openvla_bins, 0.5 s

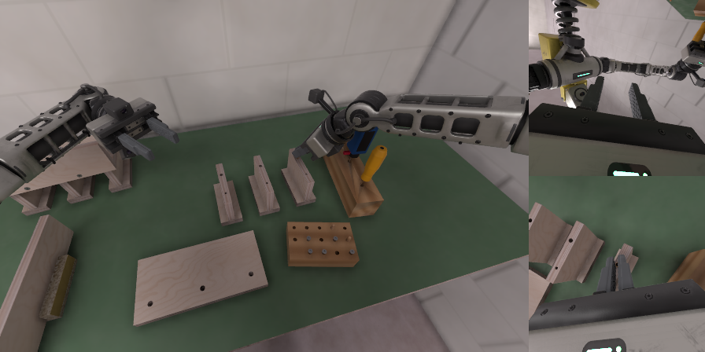R 91 -65 592, -47 26 84, 58 -63 52, 6. L -182 -55 392, 81 44 -38, 58 -62 52, 42. Base. Head 0 50. Camera 534, 0 -64 -77

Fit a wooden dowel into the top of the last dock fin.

128 128 127 129 128 128 51 128 128 128 128 128 128 98 128 128 128 128 128
